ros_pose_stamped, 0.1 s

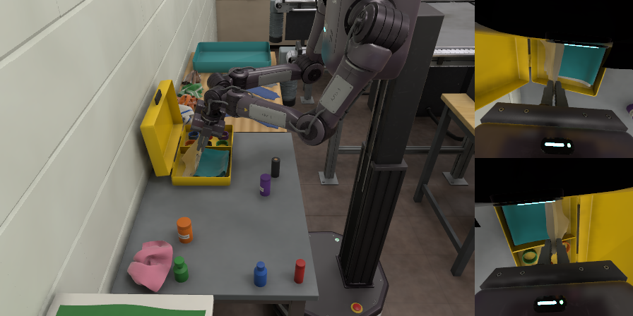R 535 -131 138, 31 -2 -95, 95 -4 31, 10. L 539 -29 139, 31 -1 -95, -95 3 -31, 4. Base. Camera 404 1098 905, 0 -81 -59, -100 1 -2
right_pose: {position: {x: 0.5352, y: -0.1314, z: 0.1378}, orientation: {x: 0.712, y: 0.684, z: 0.108, w: 0.116}}
right_gripper: {position: 0.0097}
left_pose: {position: {x: 0.5389, y: -0.0288, z: 0.1389}, orientation: {x: -0.685, y: 0.711, z: -0.114, w: 0.111}}
left_gripper: {position: 0.0043}
base: {forward: 0.0000, left: 0.0000, turn_left: 0.000}

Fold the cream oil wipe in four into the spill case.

right_pose: {position: {x: 0.5255, y: -0.1309, z: 0.1300}, orientation: {x: 0.713, y: 0.684, z: 0.109, w: 0.111}}
right_gripper: {position: 0.0050}
left_pose: {position: {x: 0.5291, y: -0.0284, z: 0.1301}, orientation: {x: -0.685, y: 0.710, z: -0.114, w: 0.111}}
left_gripper: {position: 0.0063}
